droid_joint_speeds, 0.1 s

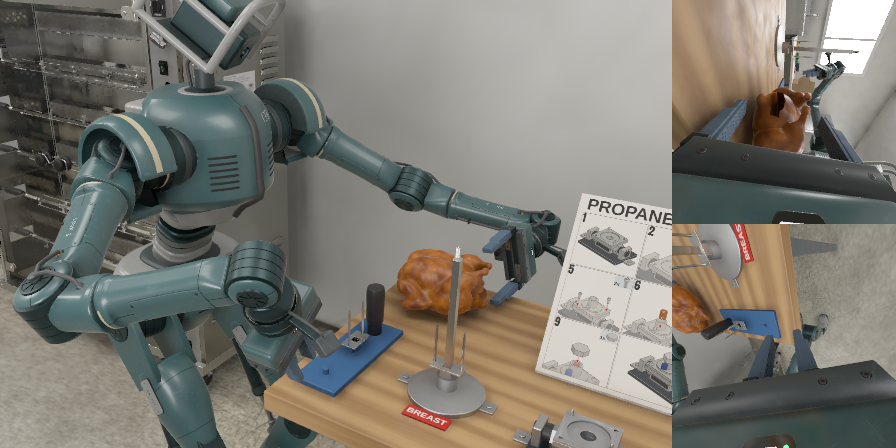R joints 60 54 -43 84 -80 102 23, 481 -286 955, -10 49 -87, 8 -86 -50, 26. L joints 52 30 -31 39 -58 101 -17, 551 215 906, -10 -98 -14, -19 -12 97, 100. Torso joints 355. Base. Camera 955 -879 1468, -53 76 -38, 81 58 1

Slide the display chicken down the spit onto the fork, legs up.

[0.00, 0.00, 0.00, 0.00, 0.00, 0.00, 0.00, 0.77, -0.11, -0.04, -0.01, 0.23, 0.01, -0.18, 0.09, 0.09, 0.000, 0.000, 0.000, 0.00]
